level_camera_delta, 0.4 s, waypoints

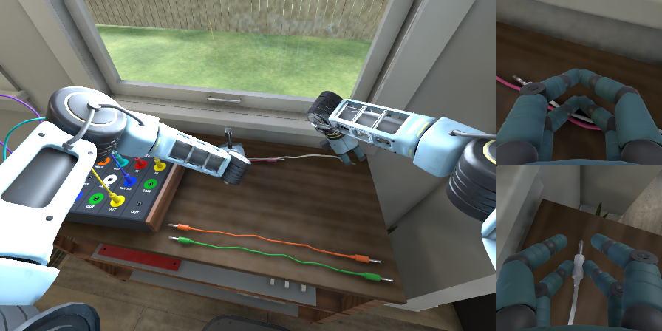R 316 448 440, 61 79 9, 15 0 -99, 25, tips 19 -21 131, 19 21 131, -19 11 134, -19 -14 134. L -68 508 526, -15 53 84, 98 0 18, 0, tips 19 4 129, 19 -4 131, -19 -4 131, -19 5 131. Base. Camera 536, 0 75 67, 100 0 0

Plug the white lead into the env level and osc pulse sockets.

R500500500500500500499t500500500i500500500m500487495r500510496 L491470495499476500524t500517502i500483500m500483500r500517500 B500500500
